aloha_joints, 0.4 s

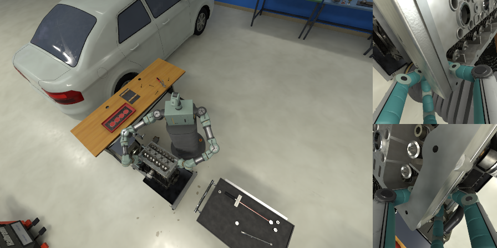R joints 69 66 -79 78 148 -126 93, 395 -460 914, -41 27 -87, 69 -54 -49, 32, tips 0 -25 142, 12 14 148, -20 21 147. L joints 74 20 -94 86 133 -66 129, 447 -74 902, -33 -60 -73, -38 -63 68, 25, tips 0 23 143, 0 -15 144, -6 -22 140. Torso joints 411. Base. Camera 906 166 2515, -49 -7 -87, 0 100 -9
[1.291, 0.353, -1.633, 1.497, 2.317, -1.154, 2.254, 0.17, 0.000, 0.023, 0.143, 0.000, -0.015, 0.144, -0.006, -0.022, 0.140, 1.211, 1.158, -1.382, 1.359, 2.580, -2.194, 1.624, 0.23, 0.000, -0.025, 0.142, 0.012, 0.014, 0.148, -0.020, 0.021, 0.147, 0.411, 0.000, 0.000, 0.000]

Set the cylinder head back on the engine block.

[1.325, 0.349, -1.610, 1.482, 2.350, -1.172, 2.254, 0.07, 0.000, 0.000, 0.130, -0.027, 0.015, 0.110, 0.010, 0.006, 0.121, 1.278, 1.126, -1.426, 1.264, 2.692, -2.324, 1.666, 0.12, 0.000, -0.008, 0.134, -0.027, -0.015, 0.109, 0.015, -0.009, 0.117, 0.413, 0.000, 0.000, 0.000]
